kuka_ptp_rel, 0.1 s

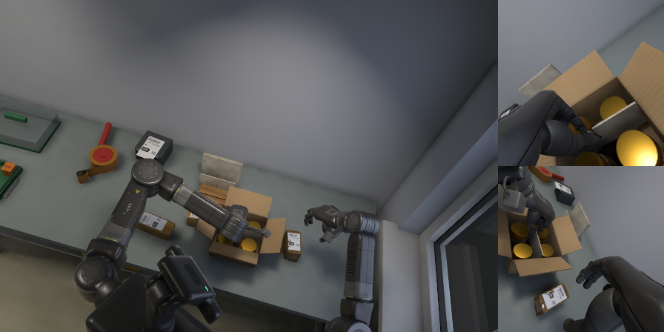R joints 92 32 -60 67 96 -84 -32, 598 -153 261, 0 0 -100, 39 92 0, 55, tips 15 12 125, 24 82 126, 6 82 126, -10 40 66, -21 39 59. L joints 99 25 -99 107 52 -94 109, 518 82 127, 7 2 -100, -90 -43 -7, 0, tips 16 -40 125, 16 -54 126, 6 -45 62, -10 -43 56, -22 -41 51. Torso joints 242. Base. Camera -179 -203 1387, 58 25 -77, 57 -81 16

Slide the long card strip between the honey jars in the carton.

R: PTP_REL {A1 -0.17, A2 0.02, A3 -0.03, A4 0.01, A5 -0.02, A6 0.11, A7 -0.07}
R: GRIP(55.4)
L: PTP_REL {A1 -0.64, A2 -0.35, A3 -1.25, A4 -0.39, A5 -0.82, A6 0.95, A7 0.88}
SET_torso({t1 1.1})
